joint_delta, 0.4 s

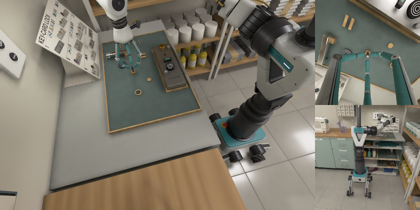R joints 131 50 -112 80 -72 94 120, 631 -289 934, 0 0 -100, 5 100 0, 23, tips 0 -18 200, 16 9 200, -15 9 199. Torso joints 190. Base. Camera 609 313 1466, -7 -53 -84, -97 24 -7

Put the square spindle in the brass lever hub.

R487506499511492485496501t500500501i500500501m500500500 B500500500
